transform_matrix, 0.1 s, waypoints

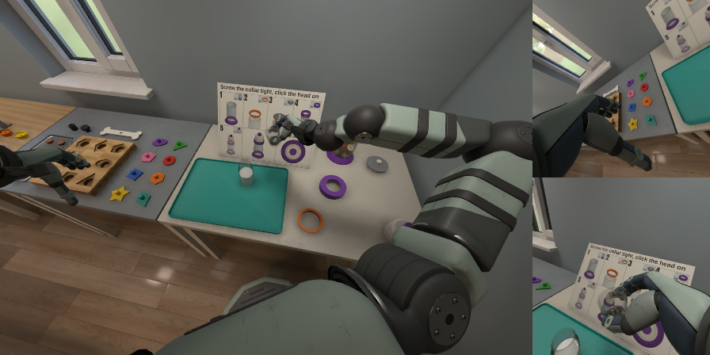R 523 -199 240, 40 58 -71, 88 -46 13, 38, tips 12 13 104, 20 64 105, 5 63 105, -8 36 47. L 462 279 299, 0 -1 -100, -100 0 0, 81, tips 13 10 103, 18 -89 104, 3 -89 105, -11 -90 102. Base. Head -20 54. Camera 122 -25 612, 55 -20 -81, -34 -94 0
right matrix: 0.250 0.881 0.401 0.523 0.679 -0.455 0.576 -0.199 0.691 0.128 -0.712 0.240; gripper: 0.038; thumb: 0.012 0.013 0.104; index: 0.020 0.064 0.105; middle: 0.005 0.063 0.105; ring: -0.008 0.036 0.047
left matrix: 0.000 -1.000 0.002 0.462 -1.000 0.000 -0.007 0.279 0.007 -0.002 -1.000 0.299; gripper: 0.081; thumb: 0.013 0.010 0.103; index: 0.018 -0.089 0.104; middle: 0.003 -0.089 0.105; ring: -0.011 -0.090 0.102
base: 0.000 0.000 0.000
head: -0.350 0.943

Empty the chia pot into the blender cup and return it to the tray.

right matrix: 0.259 0.874 0.412 0.523 0.688 -0.466 0.557 -0.230 0.678 0.139 -0.721 0.253; gripper: 0.023; thumb: 0.013 0.024 0.103; index: 0.020 0.059 0.105; middle: 0.005 0.058 0.104; ring: -0.008 0.035 0.047
left matrix: 0.000 -1.000 -0.001 0.462 -1.000 0.000 0.000 0.280 0.000 0.001 -1.000 0.299
head: -0.348 0.938
